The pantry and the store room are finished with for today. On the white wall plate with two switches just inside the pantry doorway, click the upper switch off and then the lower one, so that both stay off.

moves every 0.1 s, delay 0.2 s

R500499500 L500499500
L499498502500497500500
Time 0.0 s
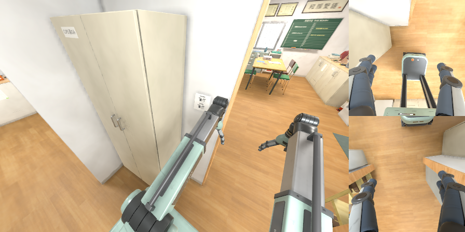C538 R642641348500600500420500560126t500425646i512574647m488574647e628586328 L556635375500600500580500440126t500575645i512426647m488426647e542582356

L497495505500492500500
L494491509500485500500
L491487513500479500500
L489485516501476499500
L488484518501474499500
L488484519501473499500
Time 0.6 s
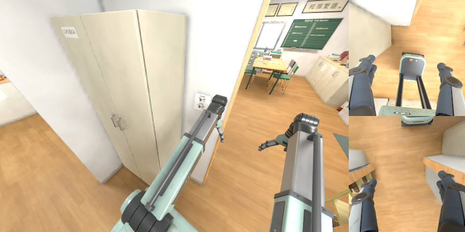C538 R642641348500600500420500560126t500425646i512574647m488574647e628586329 L554633378500600500588500453126t500575645i512426647m488426647e540579359

L488483519501473498500
L488483519502473498500
L488483519502473497500
L488483519503473497500
L487483519503473496500
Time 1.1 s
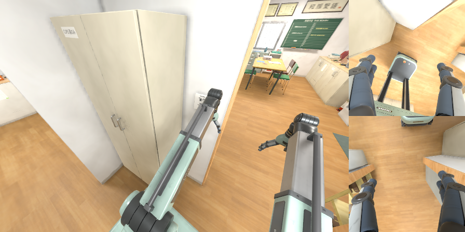C538 R642641348500600500420500560126t500425646i512574647m488574647e628586328 L550627385502600502599498486126t500575645i512426647m488426647e536574365

L488483519503473495500
L487483519504473494500
L487483518504473493500
L487484518504474492500
L487484518504474491500
